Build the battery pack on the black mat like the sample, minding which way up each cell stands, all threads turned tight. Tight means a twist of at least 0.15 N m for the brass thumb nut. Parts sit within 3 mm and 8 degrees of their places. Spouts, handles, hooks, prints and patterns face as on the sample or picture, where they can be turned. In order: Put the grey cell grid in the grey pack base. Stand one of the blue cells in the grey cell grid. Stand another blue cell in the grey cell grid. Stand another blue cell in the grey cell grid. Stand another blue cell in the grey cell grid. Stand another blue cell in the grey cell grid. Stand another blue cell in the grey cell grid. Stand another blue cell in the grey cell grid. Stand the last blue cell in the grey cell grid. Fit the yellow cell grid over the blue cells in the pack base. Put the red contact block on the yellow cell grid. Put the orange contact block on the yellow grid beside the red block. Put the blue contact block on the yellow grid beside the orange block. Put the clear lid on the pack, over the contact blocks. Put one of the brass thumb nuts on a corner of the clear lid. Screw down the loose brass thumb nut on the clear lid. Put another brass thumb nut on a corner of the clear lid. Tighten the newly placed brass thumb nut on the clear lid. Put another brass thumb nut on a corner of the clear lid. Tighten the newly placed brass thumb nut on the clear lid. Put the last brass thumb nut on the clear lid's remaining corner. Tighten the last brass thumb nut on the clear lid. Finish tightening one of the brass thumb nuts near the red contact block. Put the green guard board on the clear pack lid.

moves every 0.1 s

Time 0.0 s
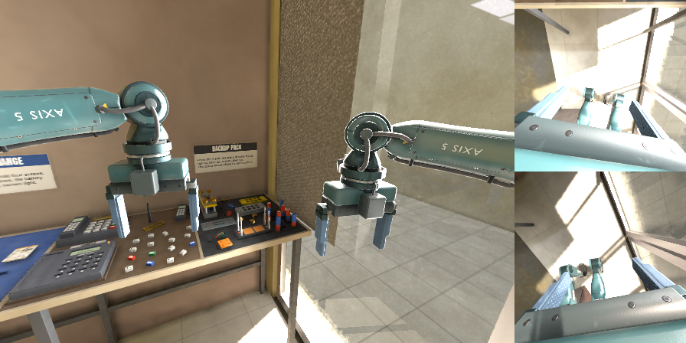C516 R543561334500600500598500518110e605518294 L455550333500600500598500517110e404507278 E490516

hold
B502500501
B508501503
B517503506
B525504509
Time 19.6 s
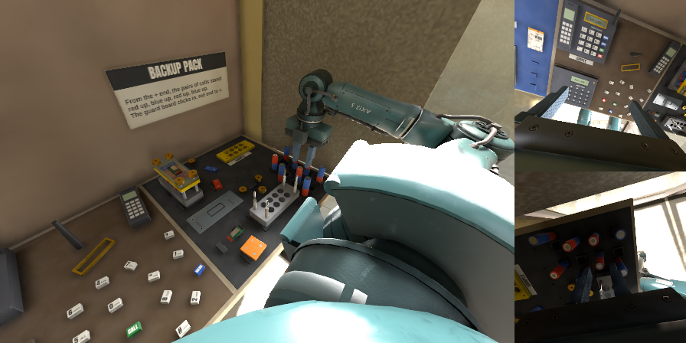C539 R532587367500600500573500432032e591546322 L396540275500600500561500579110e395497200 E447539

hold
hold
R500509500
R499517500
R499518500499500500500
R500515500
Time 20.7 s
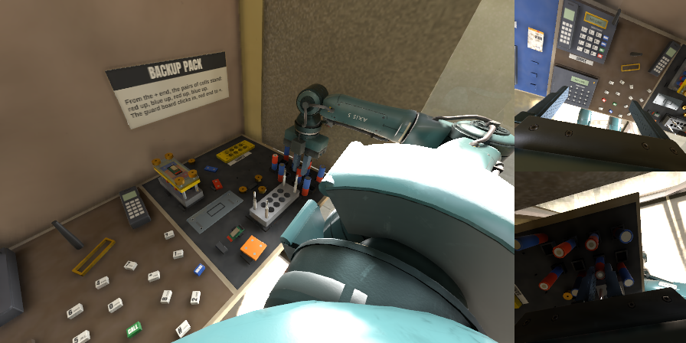C539 R532595367500600499573500432017e592546321 L396540275500600500561500579110e395497200 E447539

R500499500
R500493500
R500485500e500503500
R498471498e498503503
R496459493e496496506
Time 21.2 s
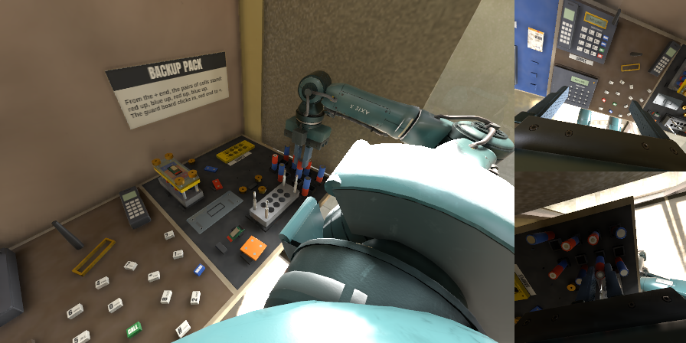C539 R531586366499600500573500431017e591546322 L395540275500600500561500579110e395497200 E447539

R488455481500500499500e494487509
R479457470e494482510
R474471463e491487512
R472486461
R471502460
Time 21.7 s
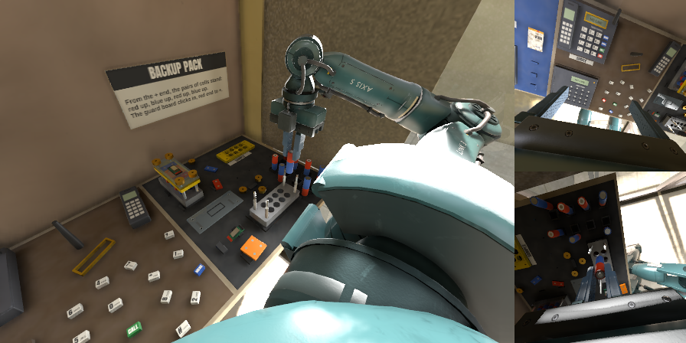C539 R519570349500600500573500431017e587540328 L395540275500600500561500579110e395497200 E447539

R472515461
R476530466
R480539473
R488533484
R496520494
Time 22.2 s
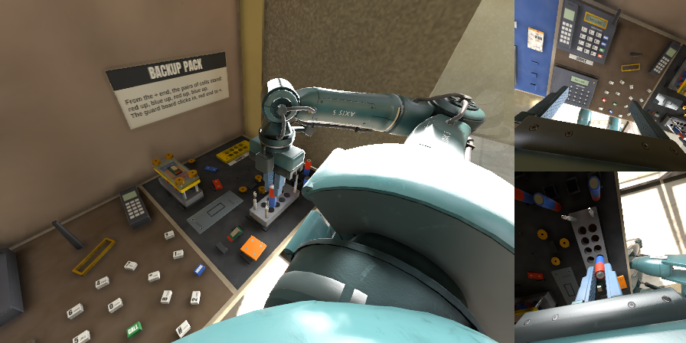C539 R509584335501600500573499432017e583539332 L396540275500600500561500579110e395497200 E447539

R499509499
R500502500
hold
hold
R500500500
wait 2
R499504500
R499508500501499500500
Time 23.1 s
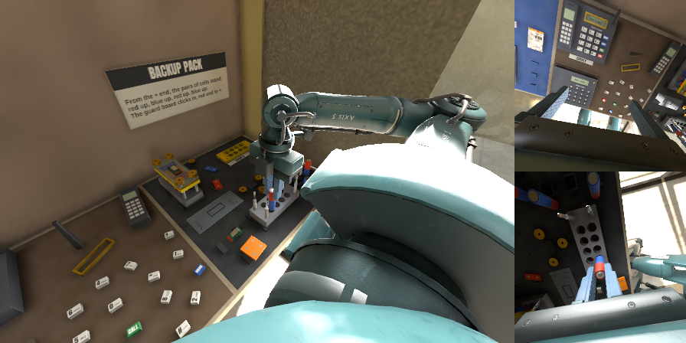C539 R508587334500600499573499432017e583539332 L396540275500600500561500579110e395497200 E447539

R499510500
R500511500
R500512500
R500510500
R500505500
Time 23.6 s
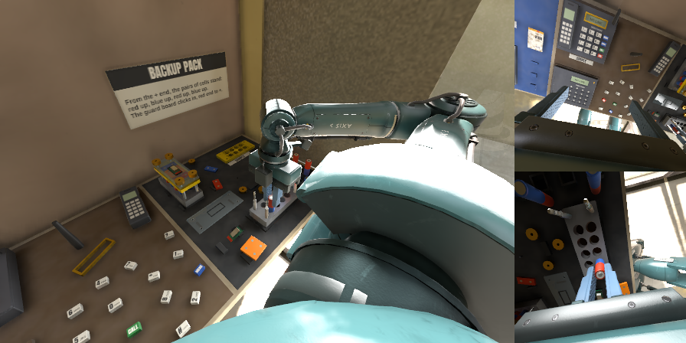C539 R508593334500600500573500432017e583538332 L395540275500600500561500579110e395497200 E447539

hold
hold
R500501500500501500510
R500501500500500500506
hold
R500500500500500500500
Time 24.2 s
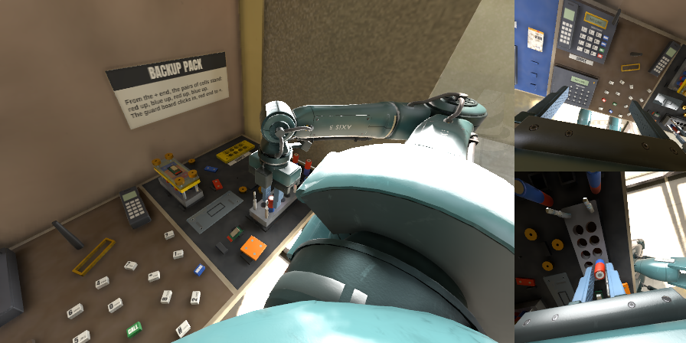C539 R508594334500600500573500432023e583538332 L395540275500600500561500579110e395497200 E447539

R500496500
R500488500
R500479502500501500500
R500471504500502500500
R502474514500507500500
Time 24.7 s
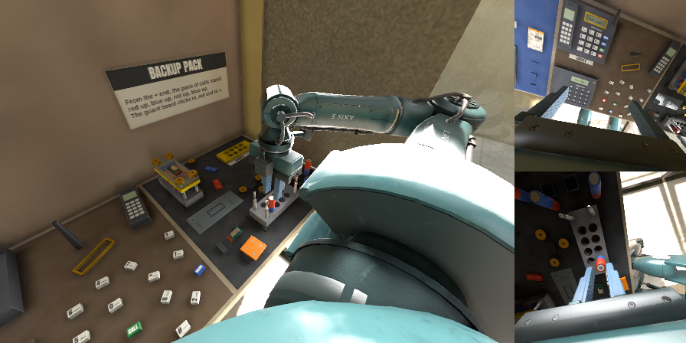C539 R508585335500600500572500431023e583538332 L395540275500600500561500579110e395497200 E447539

R503486531500514500500
R504496543500520500500
R505500549500522500500
R505500551500523500509
R505500552500524500500
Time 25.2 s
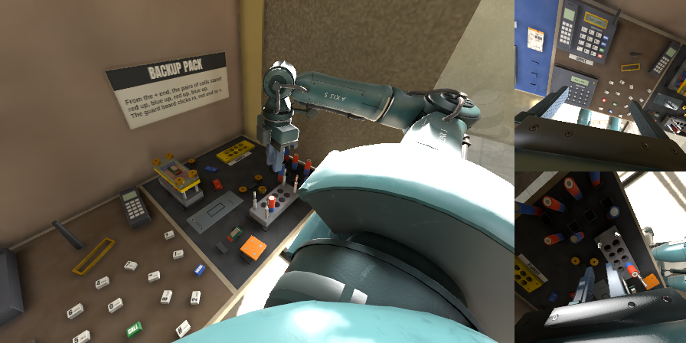C539 R511581358500600500543500410023e581538334 L396540275500600500561500579110e395497200 E447539

R505502551500524500500
R504506550501523500500
R503511543501520500500
R503515529501513500500
R502513516501507500500
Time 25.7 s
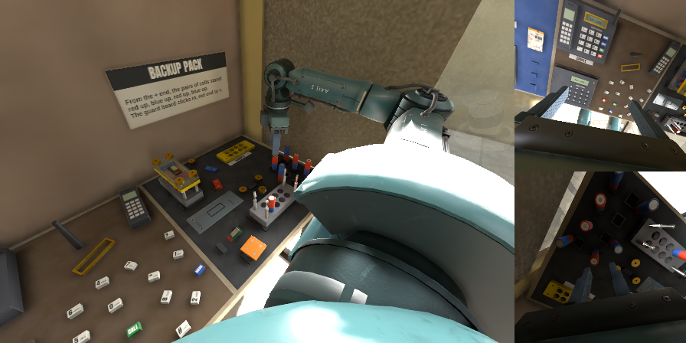C539 R513586381500600499506499400032e575538339 L396540275500600500561500579110e395497200 E447539

R500507506
hold
hold
hold
hold
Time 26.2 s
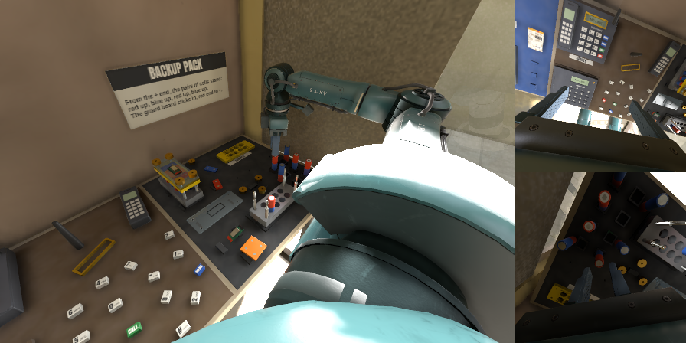C539 R513587383500600500504500400032e574538339 L395540275500600500561500579110e395497200 E447539

R500505500
R500510501
R500514501
R500516500
R499513500
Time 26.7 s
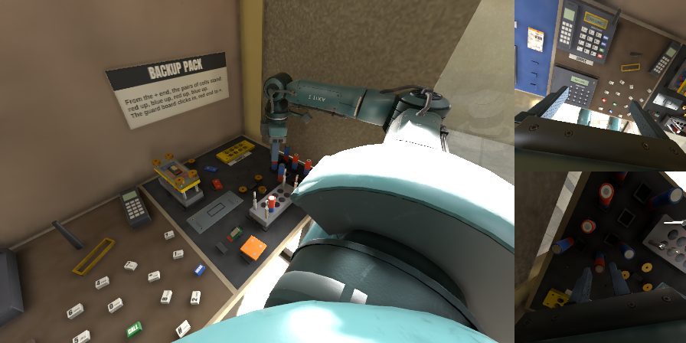C539 R513594383500600500504500400032e575538339 L396540275500600500561500579110e395497200 E447539

R499509500500501500500
R500505500
R500501500500500500477
hold
R500500500
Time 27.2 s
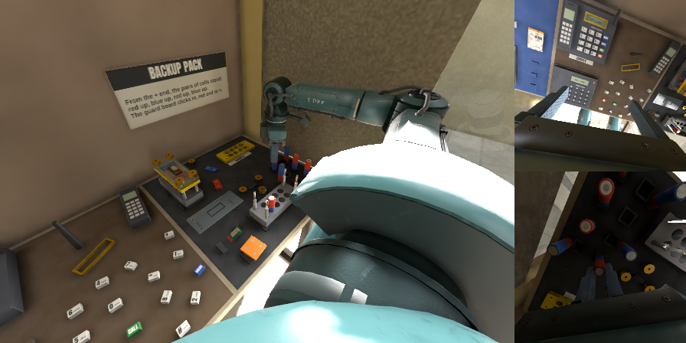C539 R513596383500600500503500400018e574538339 L396540275500600500561500579110e395497200 E447539

hold
R500499500
R500493500
R500484499
R499469493
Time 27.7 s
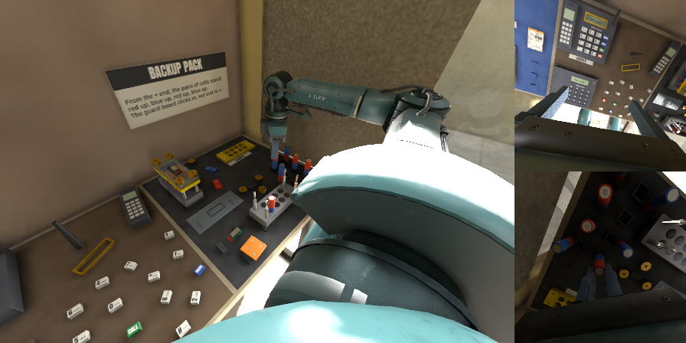C539 R513590383500600500503500400017e574538339 L396540275500600500561500579110e395497200 E447539

R497457485
R494459471
R491469457
R490483451
R489495450
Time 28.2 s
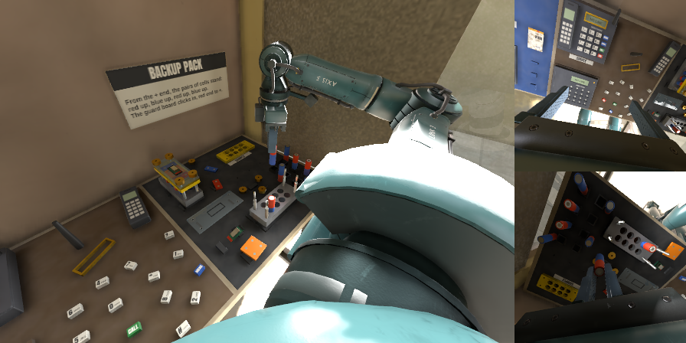C539 R508574363500600501503501400017e577537337 L396540275500600500561500579110e395497200 E447539

R488501450
R489506451
R490519455
R491530463
R494529478
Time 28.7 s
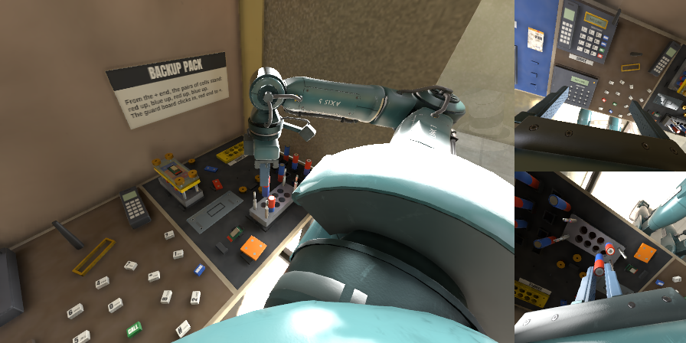C539 R503581341500600501503501400017e578537337 L396540275500600500561500579110e395497200 E447539

R498521491
R500511498
R500503500
hold
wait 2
R499503500
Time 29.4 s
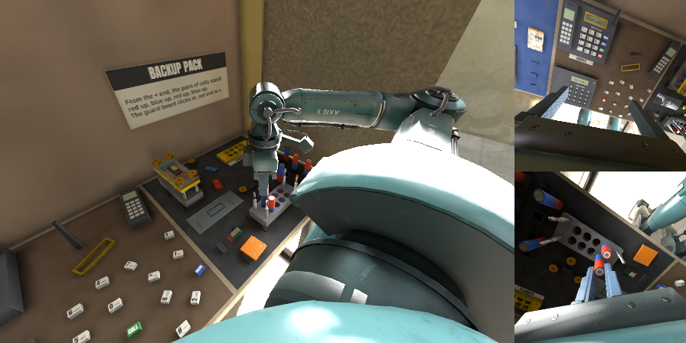C539 R503587338500600500503500400017e578537336 L396540275500600500561500579110e395497200 E447539

R499507500500500499500
R500511500
R500512500
R500511500
R500509500
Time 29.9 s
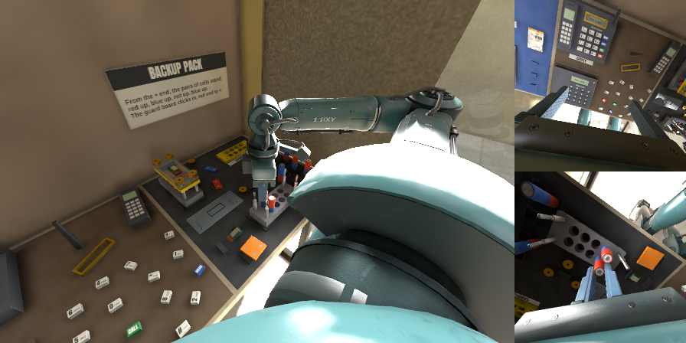C539 R502593338501600500503500400017e577537337 L395540275500600500561500579110e395497200 E447539

R500505500
hold
hold
R500501500500500500510
R500501500500500500506
hold
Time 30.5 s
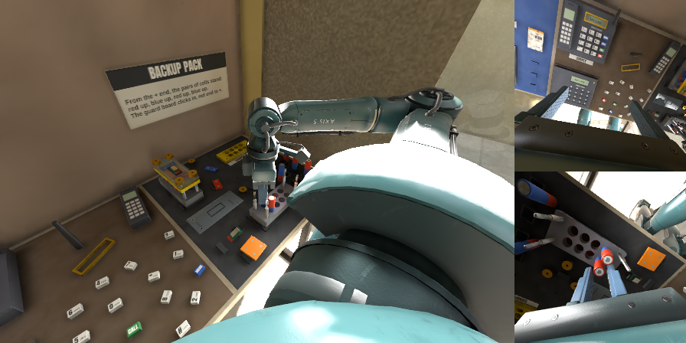C539 R502594338501600500503500400026e577537337 L395540275500600500561500579110e395497200 E447539

hold
R500496500
R500488500
R502479501500499500500
R504471502500498500500
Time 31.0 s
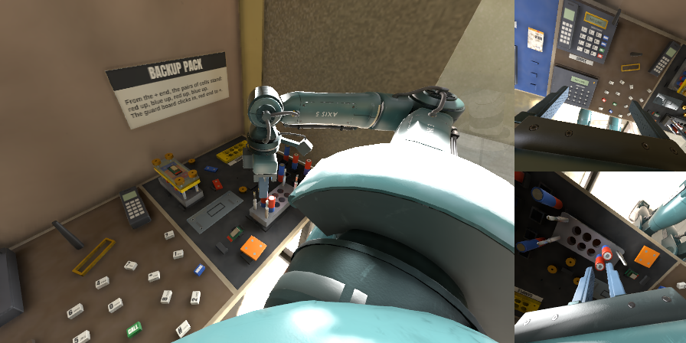C539 R503587339501600500504500400023e578537337 L396540275500600500561500579110e395497200 E447539

R513474506500494500500e510500492
R528487514500488500500e524501480
R539497520499483500500e532502471
R544500522499480500500
R545502523500480500509
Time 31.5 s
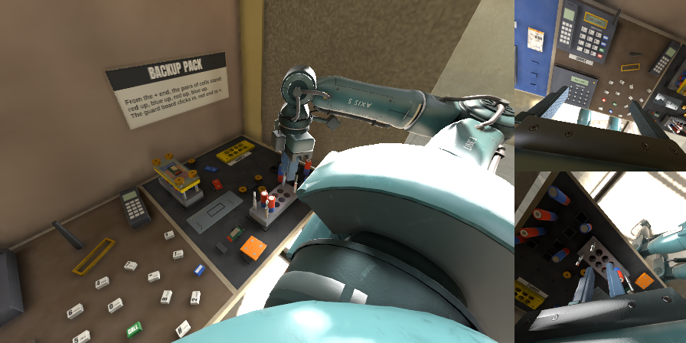C539 R521582348500600499532499405023e590537324 L395540275500600500561500579110e395497200 E447539

R545506523500480500500
R538511519500482500500
R526515513501488500500e510502483
R513513507501493500500
R505506503
